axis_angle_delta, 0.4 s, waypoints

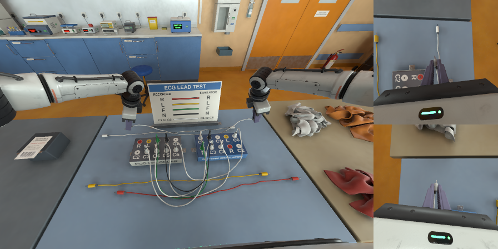R 594 -397 96, 15 -37 -92, -98 8 -19, 11. L 588 246 96, 12 38 -92, 98 10 17, 12. Base. Head -4 46. Camera 151 -6 537, 70 -5 -72, -7 -100 0

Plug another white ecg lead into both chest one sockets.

right position: 0.0 7.0 4.0; rotation: 0.84 -0.45 -0.30 26.0; gripper: 0.0
left position: 0.2 -7.6 4.1; rotation: -0.86 -0.43 0.28 25.2; gripper: 0.0
base: 0.0 0.0 0.0
